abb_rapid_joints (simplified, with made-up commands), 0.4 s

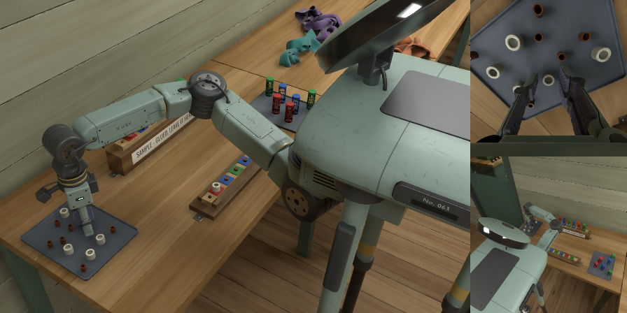R joints 17 106 -90 92 -75 90 15, 694 270 31, 0 0 -100, 86 -50 0, 35. Torso joints 554. Base. Camera -26 730 882, 41 -65 -63, -84 -54 1
MoveAbsJ [17.1,105.5,-89.6,92.1,-74.5,89.9,15.1], v10, fine, tool0;
g_MoveTo 35.2;
Set_torso [553.6];
Set_base [0.0,0.0,0.0];

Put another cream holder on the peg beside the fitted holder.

MoveAbsJ [17.2,105.4,-89.6,92.2,-74.6,89.8,15.2], v10, fine, tool0;
g_MoveTo 13.2;
